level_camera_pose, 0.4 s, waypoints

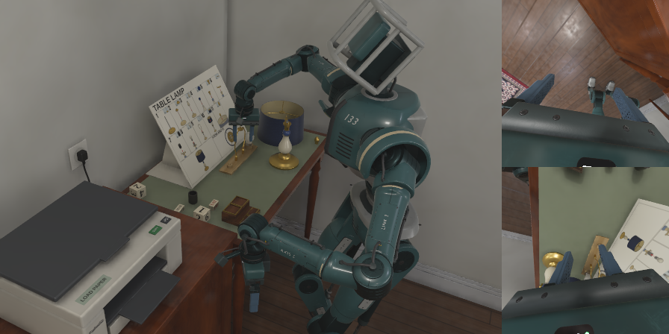R 6 945 1697, -1 99 14, -100 0 -6, 49. L 37 1005 974, 0 100 -1, -13 1 99, 110. Base. Camera 1885, 2 54 84, 100 -4 0
R501736674499599514400500494049 L509751494500600499487501599110 B500500500

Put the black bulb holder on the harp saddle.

R473750654499600506400499493049
